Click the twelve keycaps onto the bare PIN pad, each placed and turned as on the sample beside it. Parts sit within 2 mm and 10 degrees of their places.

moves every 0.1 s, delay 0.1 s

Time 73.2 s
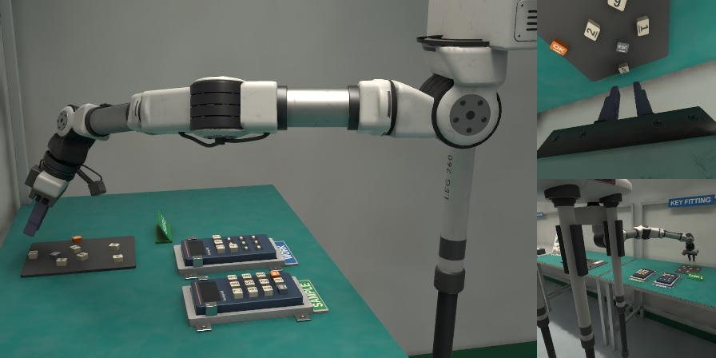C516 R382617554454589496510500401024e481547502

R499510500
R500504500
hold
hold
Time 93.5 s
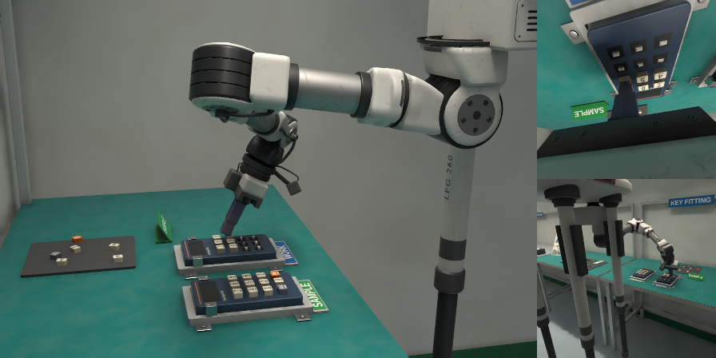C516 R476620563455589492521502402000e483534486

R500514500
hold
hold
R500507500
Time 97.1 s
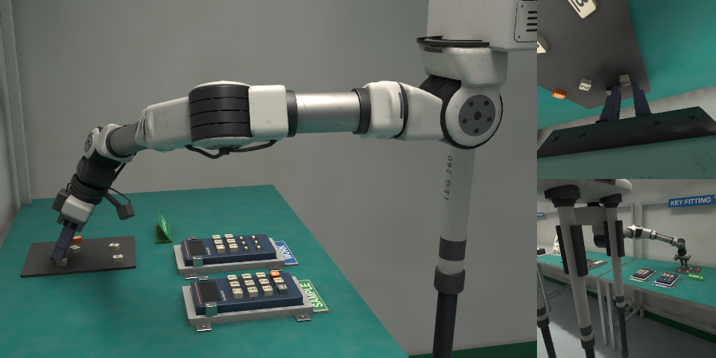C516 R398625545455589497507500400021e483547483

hold
hold
R500500500500500500479
hold
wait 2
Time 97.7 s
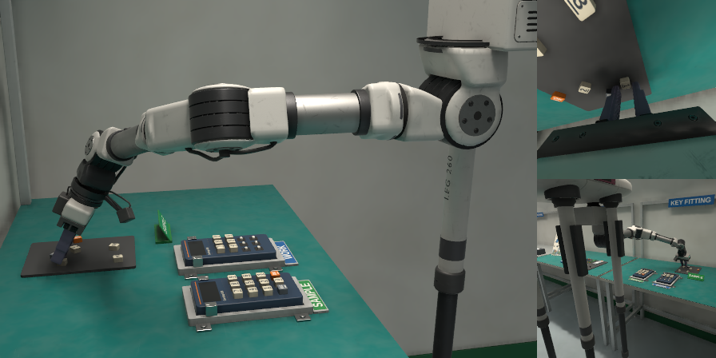C516 R398626545454589497507500400020e483547483

hold
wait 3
R501493500
R503485500500502500500
R510476501500506500500e504482487
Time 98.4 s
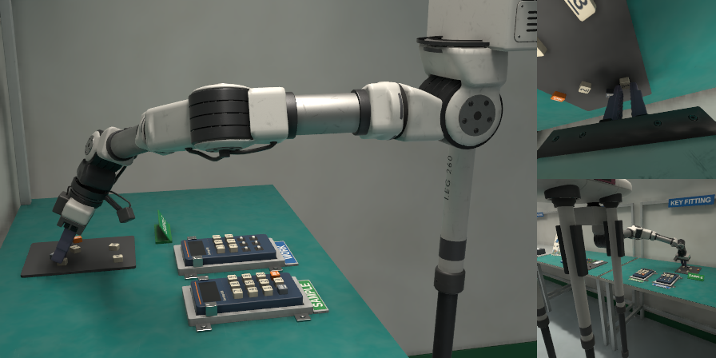C516 R398626545454589497507500400014e483547483

R519473502500511500500e507477479
R533473503500517500500e511477469
R546476504500523500500e516478461
R557480505500527499500e520479458
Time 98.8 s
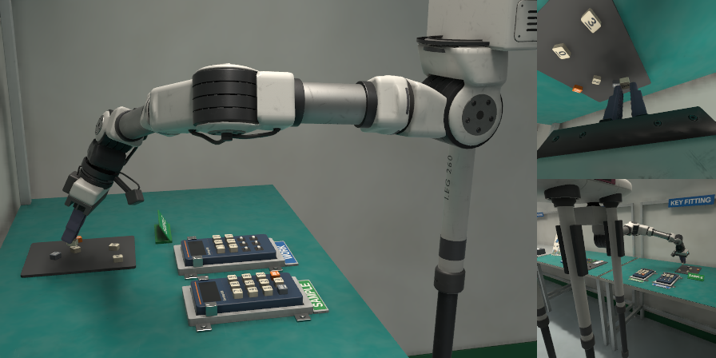C516 R406615546454589504491500400014e486539474

R563485505500529499500e521482461
R566489506500530499500e522486463
R567493506500530499500e522490466
R568496506500530500500e521492471
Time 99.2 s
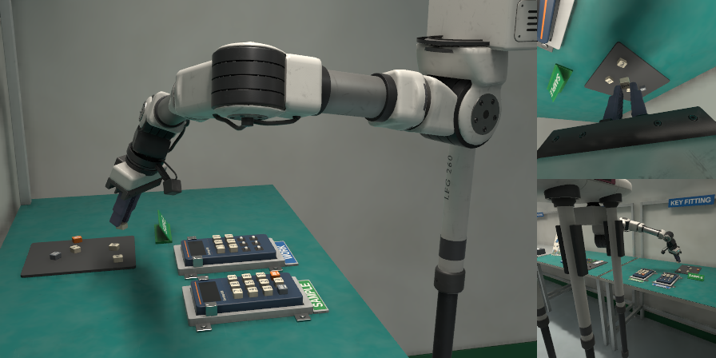C516 R431608548459589521453499412014e494531458

R568499506501531500500e521495472
R569503506501531499500e518498478
R567506506500530499500e515501481
R563509505500528500500e512503485
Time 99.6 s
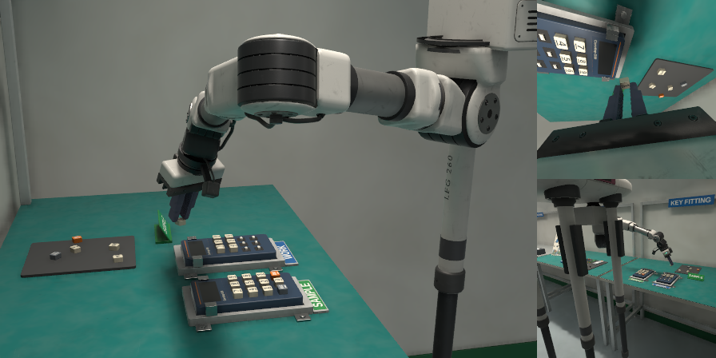C516 R455607550469588535424499435014e503528447

R556512505500525500500e508505488
R544515504500520499500e503508493
R532518503500514499500e499510498
R519518501500508499500
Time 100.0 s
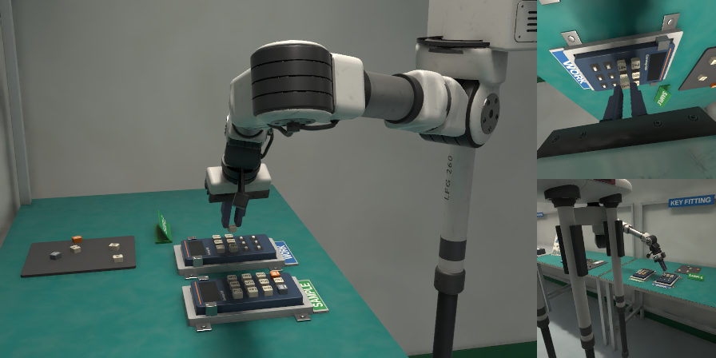C516 R480611552484588544405498468014e506530442

R509515501
R502509500500501500500
hold
hold
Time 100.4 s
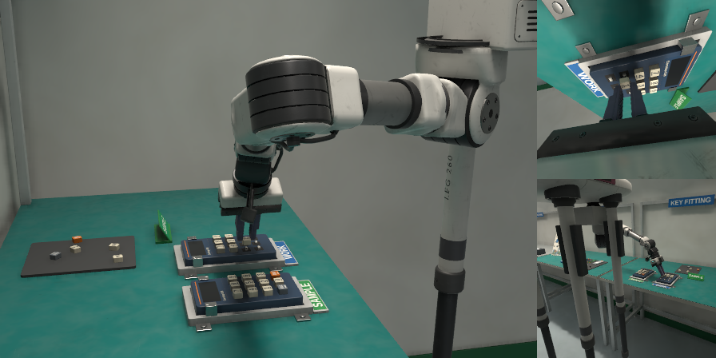C516 R487618552489589545402499478014e505534442

R500500500
hold
R500502500
R500503500500500499500
R500503501
R500503501
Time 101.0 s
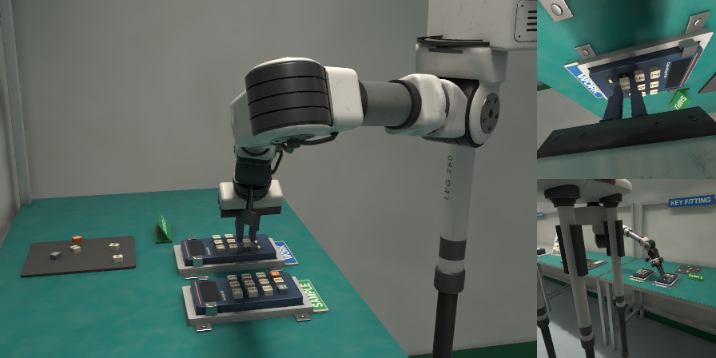C516 R487619552490589545402500478014e505535442

R500504500
R500504500
R500503500
R500504500
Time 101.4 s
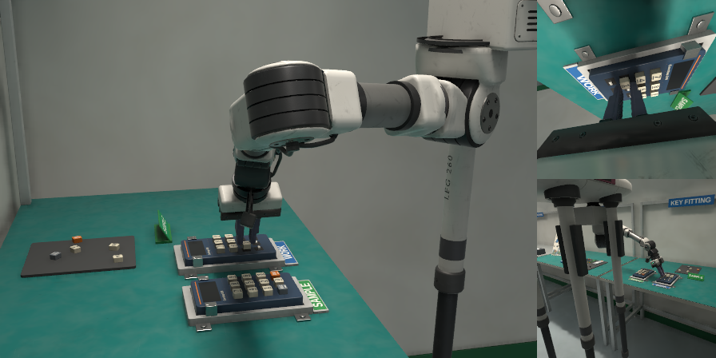C516 R487620552490589545402500478014e505536442

hold
hold
R500498500
R500496500
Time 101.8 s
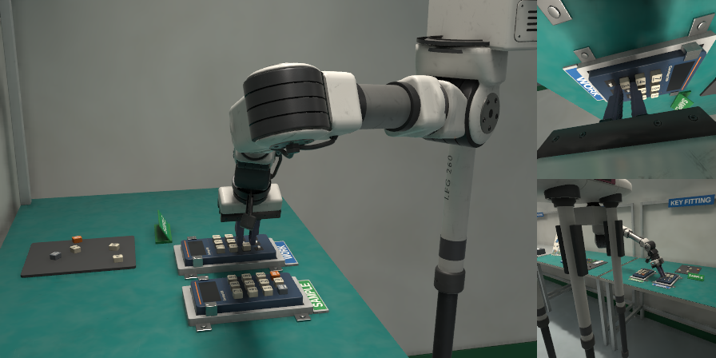C516 R487621552490589545402500478014e505536442

R500496500
hold
R500500500
R500502501
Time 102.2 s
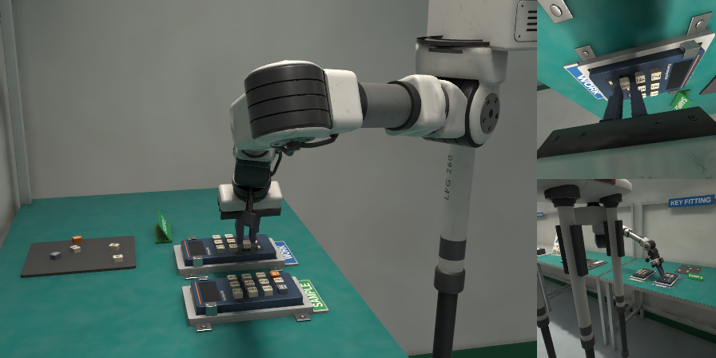C516 R487620552490589545402500478014e505536442

hold
R500503500
R500503500
R500504500
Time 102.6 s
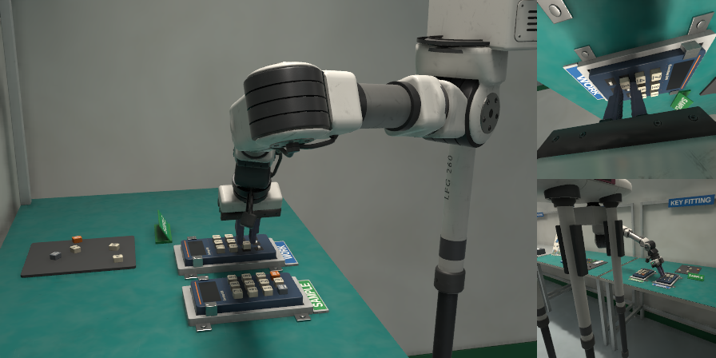C516 R487620552490589545402500478014e505536442

hold
hold
R500501501
R501498500500500500510
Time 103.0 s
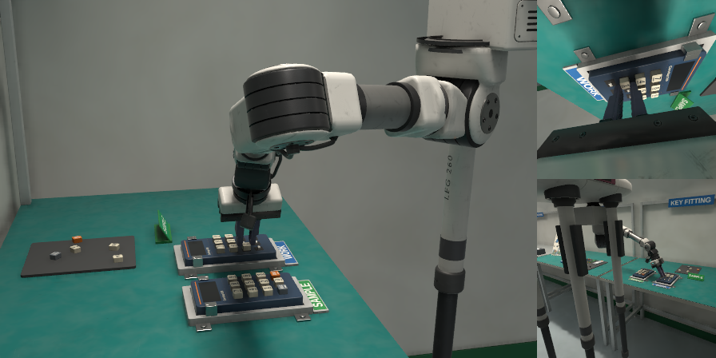C516 R487621552490589545402500478014e505537442

R501498500500500500503
hold
hold
hold
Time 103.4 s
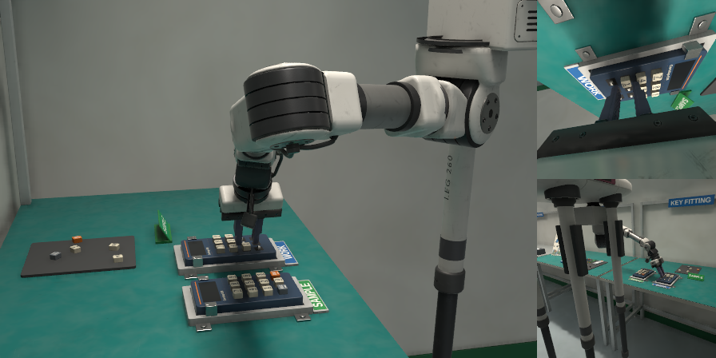C516 R487620552490589545402500478024e505536442

hold
hold
hold
R500498500
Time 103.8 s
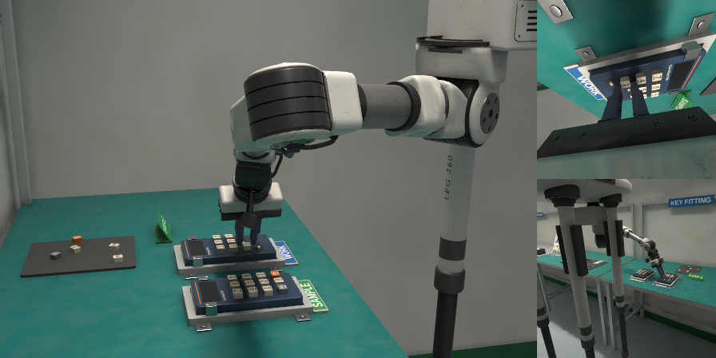C516 R487620552490589545402500478017e505536442

R500496501
R500495501e500494501
R499496500e500494502
R499498500
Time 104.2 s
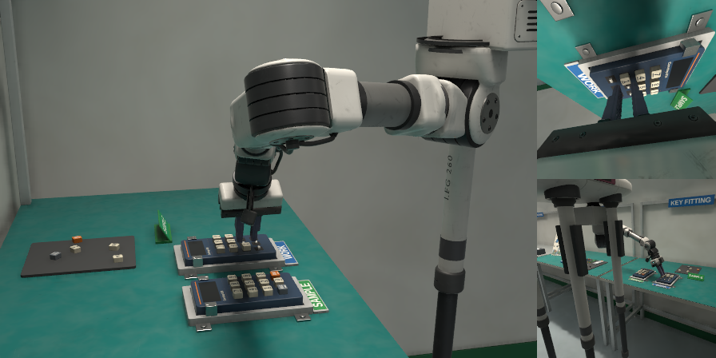C516 R487619553490589545402500478017e505535442

hold
hold
R500500500500500500483
hold
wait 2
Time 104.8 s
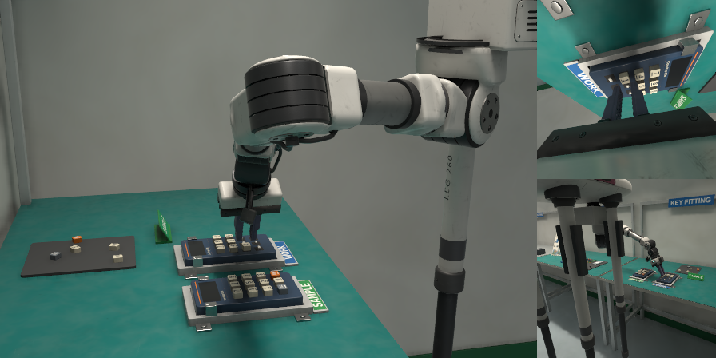C516 R487618553490589545402500478017e505534443

hold
hold
R500502500
R500505500
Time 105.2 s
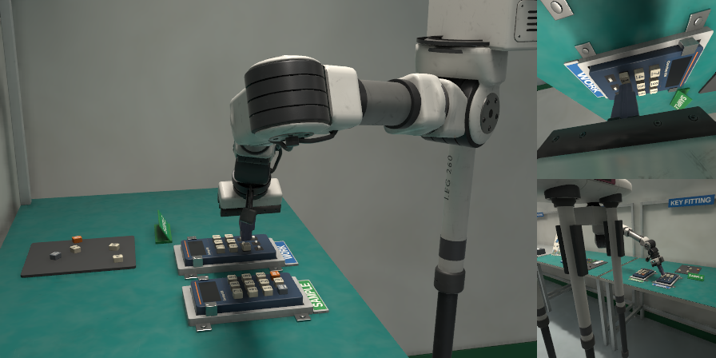C516 R487618553490589545402500478000e505534443

R500507500
R499509500
R499510500
R499513500
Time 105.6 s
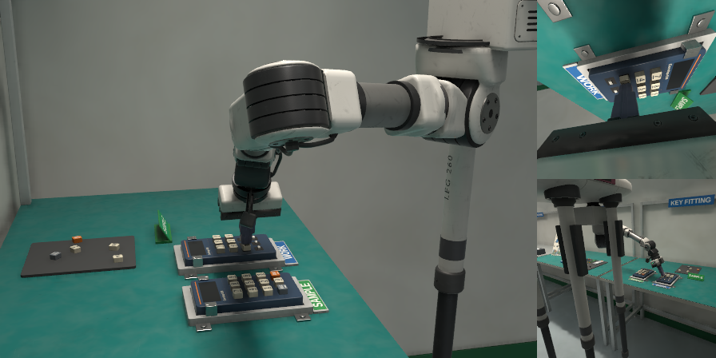C516 R487620553490588545402500478000e505536443

R500514500
hold
R500514500499500499500
hold
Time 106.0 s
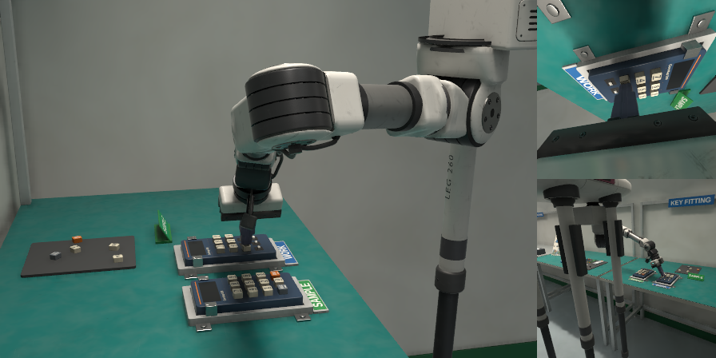C516 R487620553489588546402499479000e505537442

hold
R499507500
R499500500
R498493501499499499500e499491503
R495486501500497500524
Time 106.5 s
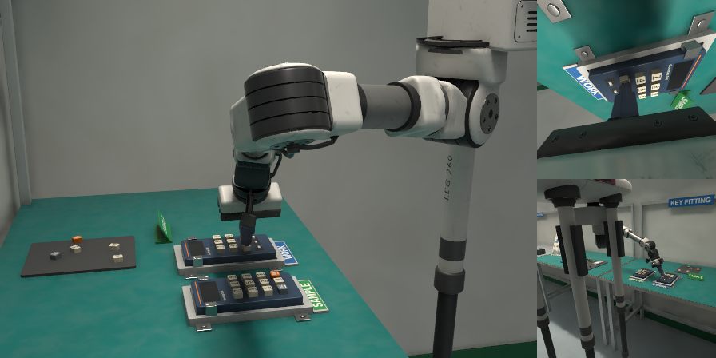C516 R487620553490589545402500478000e505536442

R488481502500492500500
R477481502500485500500
R464482504500475500500
R455485504500468500500e488494516
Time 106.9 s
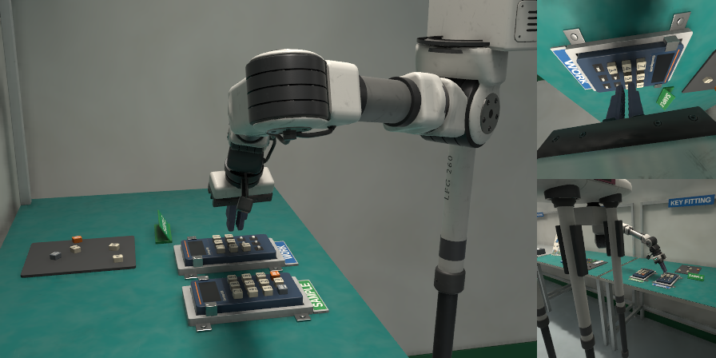C516 R480612553483588543407500463015e505532443

R449488505499464500500e482496524
R447491505499462500500e480498526
R446494505500462501500e478503532
R445496504500462501500e478503535
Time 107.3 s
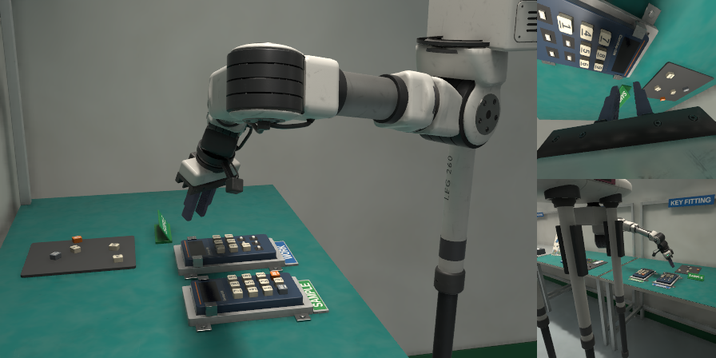C516 R459608555464589529438500422024e498531452

R446498504500461500500e478504538
R446500504500461500500e478507543
R446502504499462501500e479508547
R447505504499462501500e481511550
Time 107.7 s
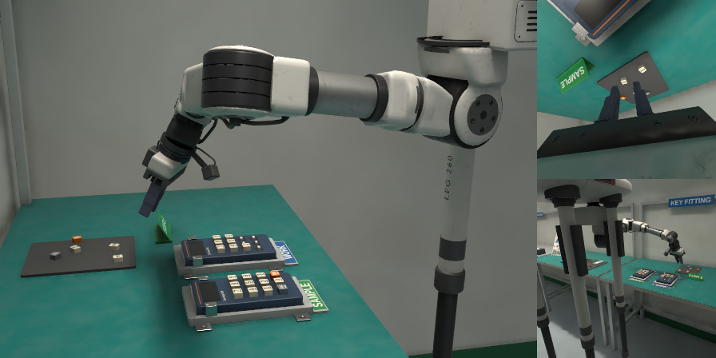C516 R436607557455589506488500401024e489533467

R447507504500462500500e483514554
R448509504500462500500e486517558
R451512504500464501500e490519560
R456515504500467501500
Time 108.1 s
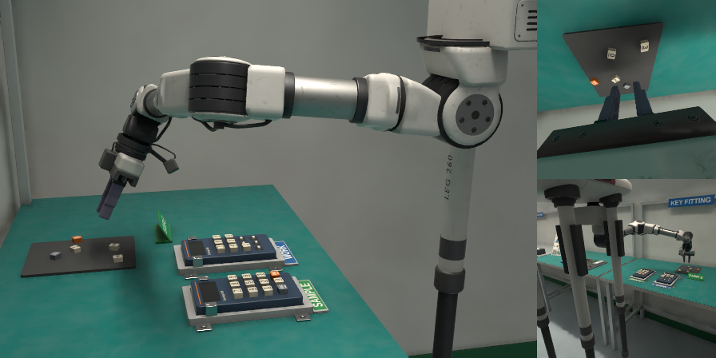C516 R414610559459589481542500409024e482538489

R465518503500473501500
R474520502500480500500
R484519501500489500500
R493516501499495500500
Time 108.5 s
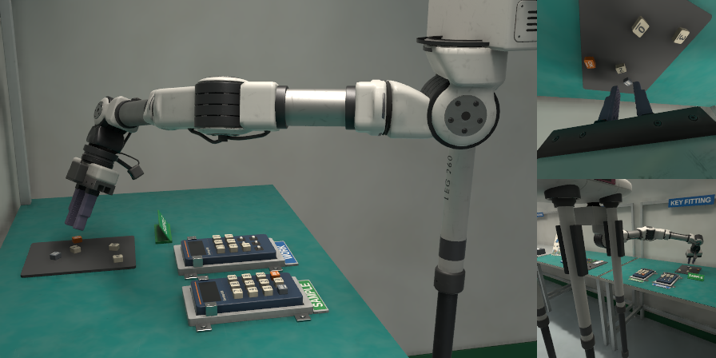C516 R401617560468589468571500430024e481548513

R498510500
R500504500500500501500
hold
hold
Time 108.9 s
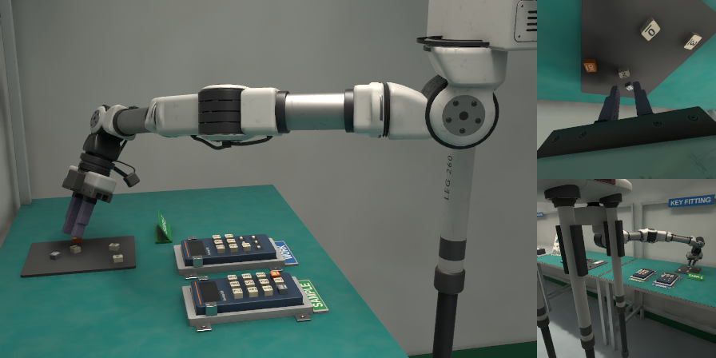C516 R400620560468589466573500431024e482552518

R499506500
R500511500
R500514500
R500512500
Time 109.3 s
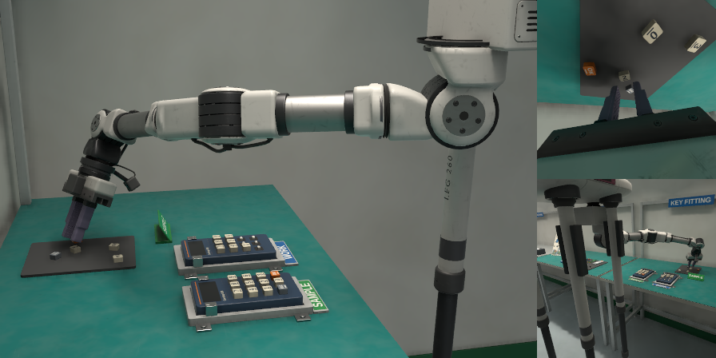C516 R400623560468589467573500431024e482553518

R500509500
R500506500
hold
hold
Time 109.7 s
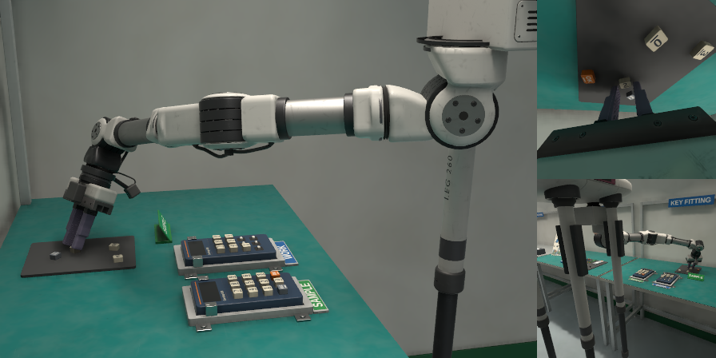C516 R400627560468589467573500431024e483555518

R500500500500500500476
hold
hold
hold
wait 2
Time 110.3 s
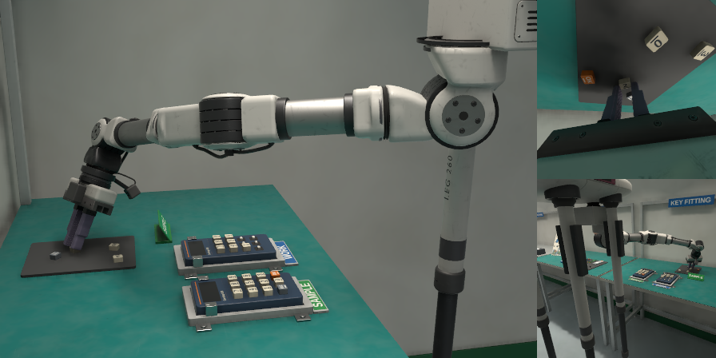C516 R400627560468589467573500431017e483555518

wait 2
R501493500500501500500
R502484500500504500500e497486490
R508476500500514500500e495476470
R516474500500525500500
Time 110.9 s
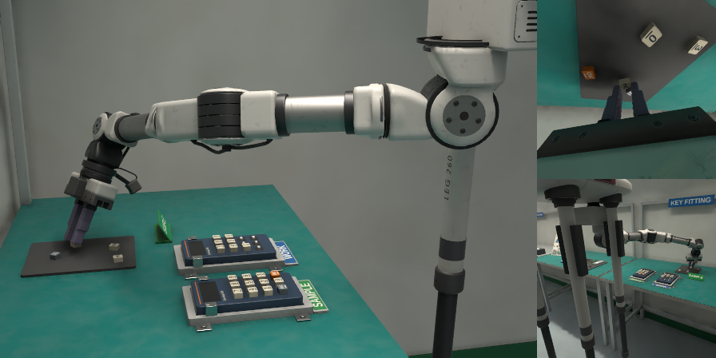C516 R401624560467589467571500429017e482553516

R523477499500534499500
R527482500500539499500e503478441
R529486501500541499500e507481444
R531488501500541499500e510484448
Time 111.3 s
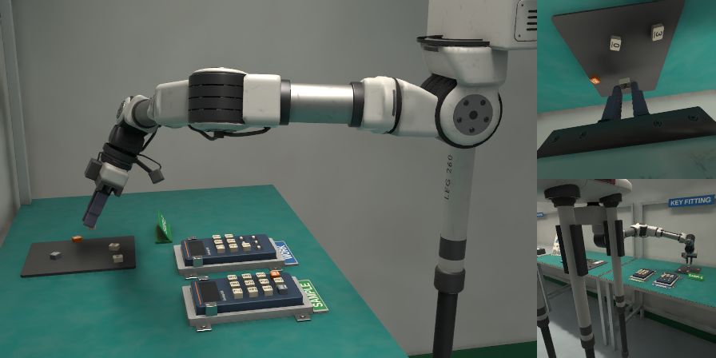C516 R410613560455588487526500404017e481543495

R532490501500541499500e512489452
R533492501501541499500e514492454
R533494501501541499500e515495458
R533494501500541500500e515499462
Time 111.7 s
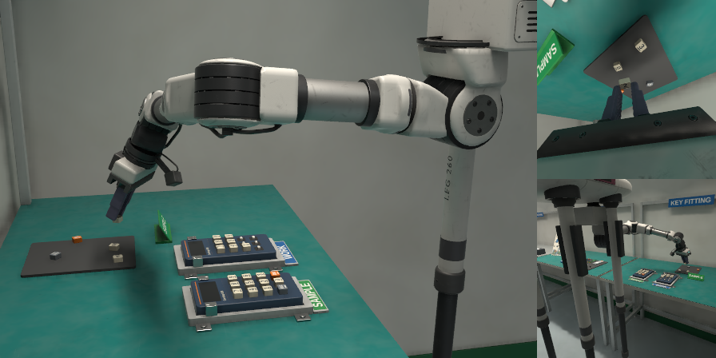C516 R424610560456589514469500405017e486538474

R534495501500541500500e514502468
R535495501501541499500e514506470
R535497500501541499500e512509476
R535498500500541500500e510515480
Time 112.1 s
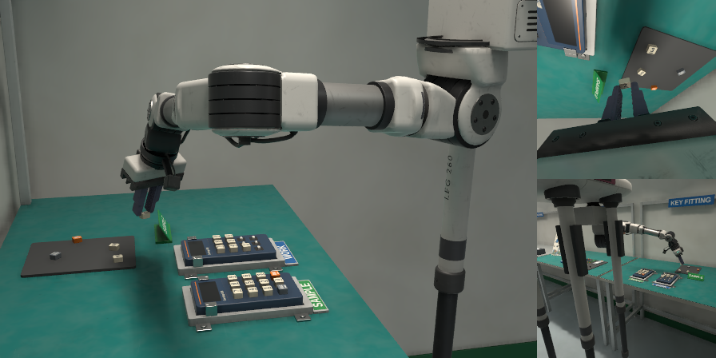C516 R438607561471589536421500438017e492538460

R535499500500542500500e507517486
R535499500500542500500e505519490
R535501499500541500500e502519494
R535502499500541500500e500517499
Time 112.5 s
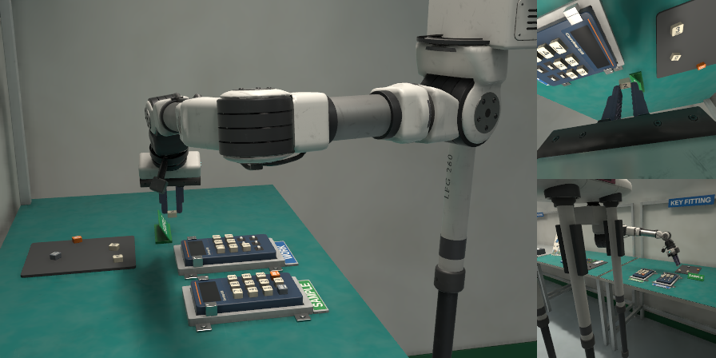C516 R453607560496589546400499493017e495544454

R535502498500541499500e498515503
R534502498500541499500e495512508
R534503498500541500500e493510512
R535506497500542500500e492509514
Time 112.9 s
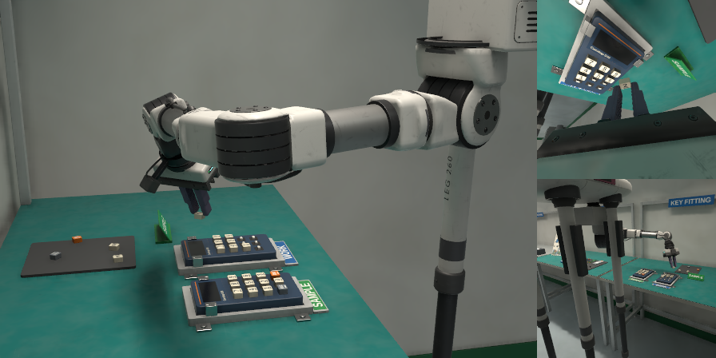C516 R467608560523589540413500549017e495550455

R534507497500542500500e491509517
R533509497500540500500e490508520
R531513497500537500500e491508519
R527517497500531499500e492508518
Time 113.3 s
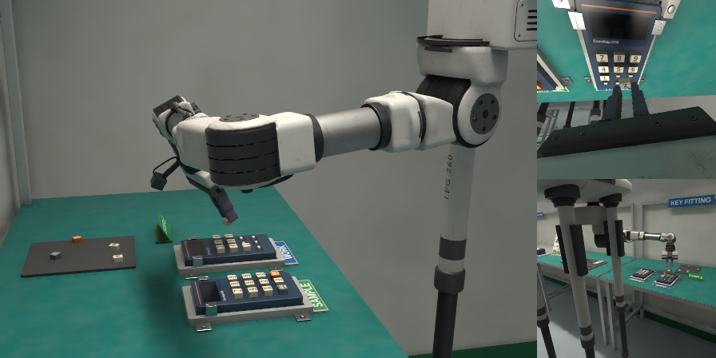C516 R481611558541589521455499589017e491554461

R517517498500520499500e495507512
R508514499500509500500e498506506
R502509500e500504501
Re500501500
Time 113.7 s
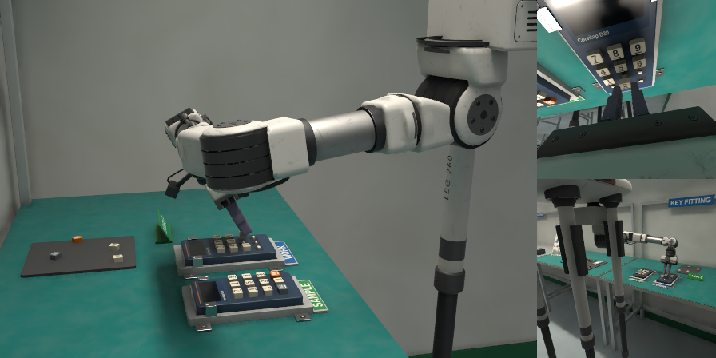C516 R488618558545588510478500598017e489557466

hold
R500500500
hold
R501502500
R501504500
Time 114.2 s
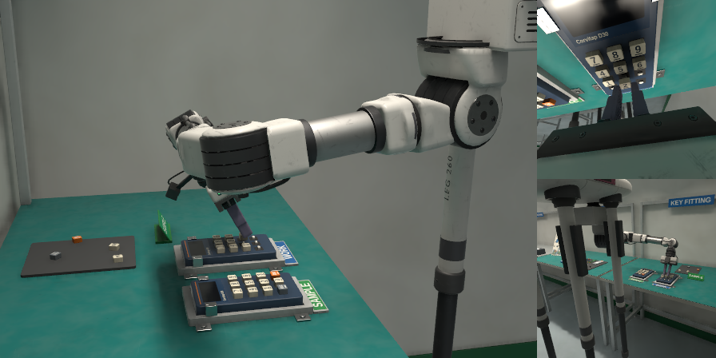C516 R488618558545589510478500598017e489557466

R500505500
R500504500
R500503500
R500503500
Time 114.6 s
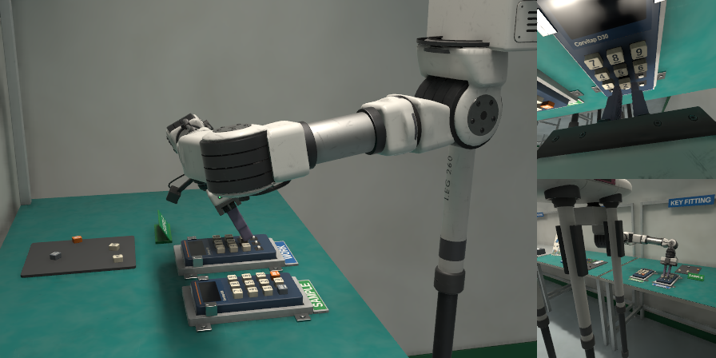C516 R488620558545588510478500598017e489559466

R500503500
R500504500
hold
hold
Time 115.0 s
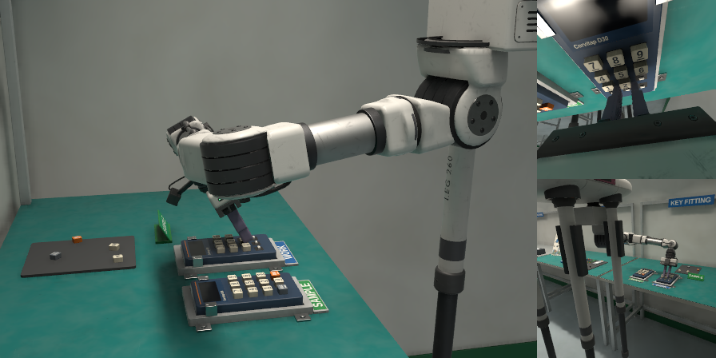C516 R488621558545589510478500598017e489559466

R500501501
R500500501500500500510
R500500501500500500503
hold
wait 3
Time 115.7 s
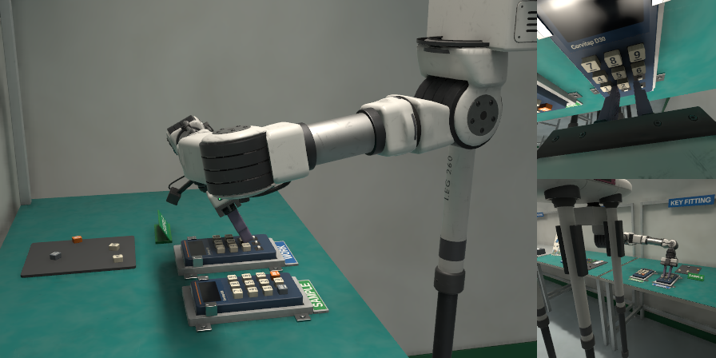C516 R488621558545589510478500598022e489559467

hold
hold
R500498500
R500496500
R500494500
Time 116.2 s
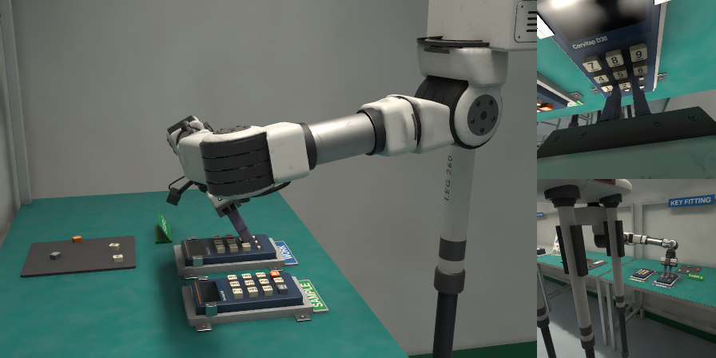C516 R488621558545589510478500598020e489559467

R501495499
hold
hold
hold
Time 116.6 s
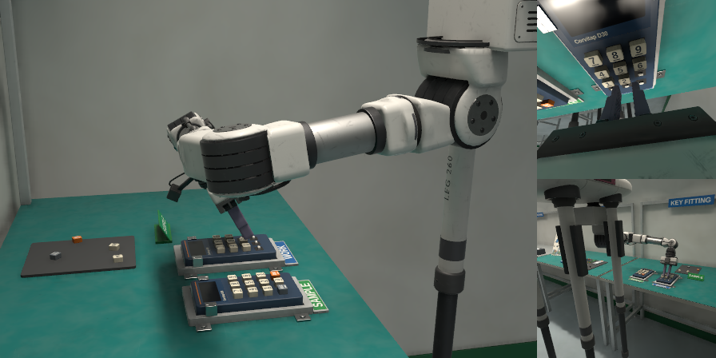C516 R488619558545589510478500598020e489558466

R500500500500500500480
hold
hold
hold
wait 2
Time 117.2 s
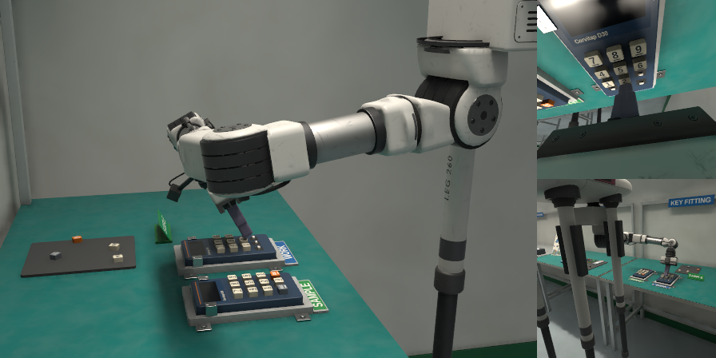C516 R488619558545589510478500598000e489559466

R500501500
R500503500
R500505500
R500508500
R500509500
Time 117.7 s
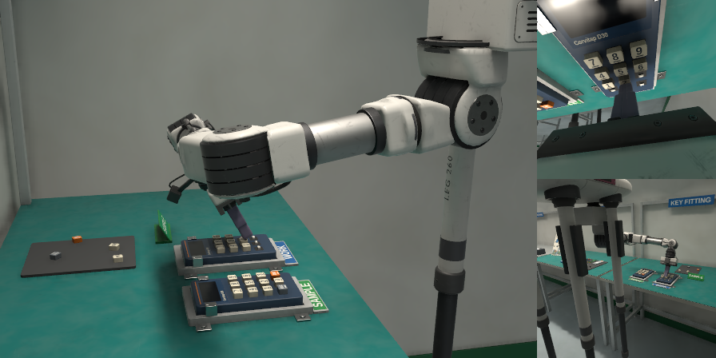C516 R488620558545589510478500598000e489559466

R500512500e500503501
R500514500e500502501
hold
R500513500500500501500
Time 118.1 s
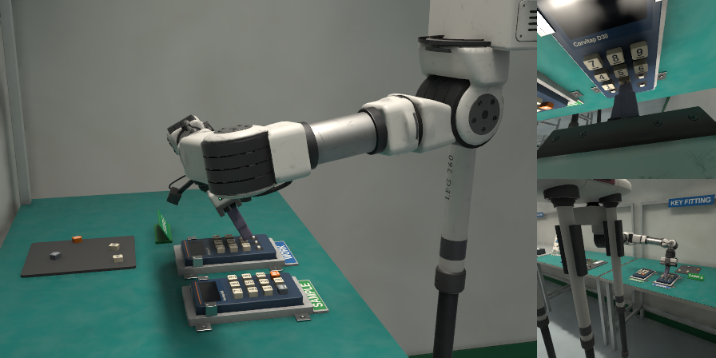C516 R488620558546588511478499598000e489559466

hold
hold
R500506500
R500500500
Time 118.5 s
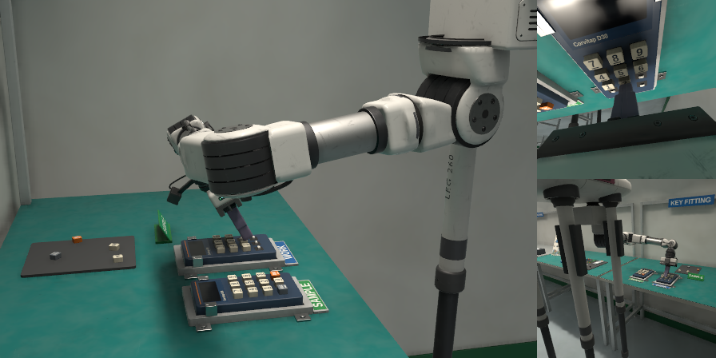C516 R488620558545588511478499598000e489559466

R499492500500498500500
R496485500500494500521
R489480500500483501500e505487486
R481480499500471501500
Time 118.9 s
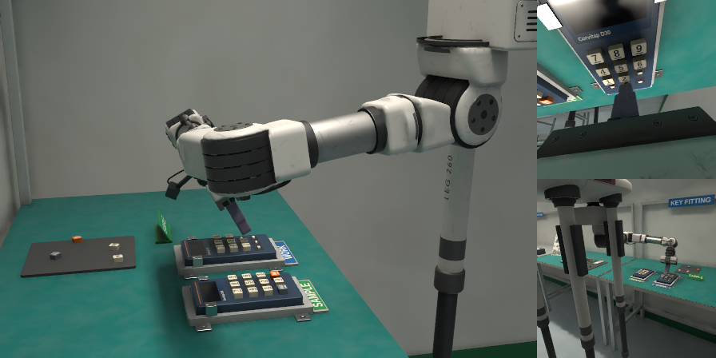C516 R487616558545589513472499596000e490558465

R476483498499463500500
R473487498499461500500e513492476
R472491498500460501500e513490478
R471493498500459501500e512488481
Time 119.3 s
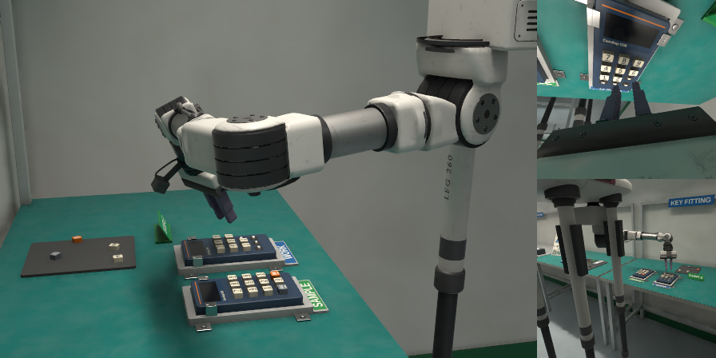C516 R477610557531589533428500569021e494554456

R471495497499459500500e511486482
R471496497499459500500e508485487
R471497497500459500500e507483491
R470496497500459500500
